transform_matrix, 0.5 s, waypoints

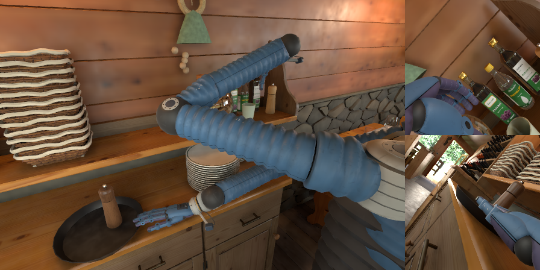R 440 636 919, 8 48 -87, 34 81 47, 31, tips 62 120 84, 27 161 111, 4 173 117, -18 163 112. L 624 83 1423, 46 -1 -89, -88 10 -46, 79, tips 14 6 142, 23 -88 143, 6 -89 142, -11 -90 137. Camera -116 731 1558, 83 -40 -39, -45 -89 -4
right matrix: -0.937 0.340 0.079 0.440 0.335 0.812 0.478 0.636 0.099 0.475 -0.875 0.919; gripper: 0.031; thumb: 0.062 0.120 0.084; index: 0.027 0.161 0.111; middle: 0.004 0.173 0.117; ring: -0.018 0.163 0.112
left matrix: -0.092 -0.884 0.458 0.624 -0.995 0.097 -0.012 0.083 -0.034 -0.457 -0.889 1.423; gripper: 0.079; thumb: 0.014 0.006 0.142; index: 0.023 -0.088 0.143; middle: 0.006 -0.089 0.142; ring: -0.011 -0.090 0.137

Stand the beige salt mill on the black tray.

right matrix: -0.934 0.351 0.066 0.440 0.340 0.817 0.465 0.635 0.109 0.457 -0.883 0.916; index: 0.027 0.161 0.110; middle: 0.004 0.172 0.118; ring: -0.019 0.155 0.121
left matrix: -0.355 -0.831 0.428 0.676 -0.935 0.320 -0.154 -0.036 -0.009 -0.455 -0.890 1.423; thumb: 0.015 0.006 0.142; ring: -0.011 -0.089 0.137
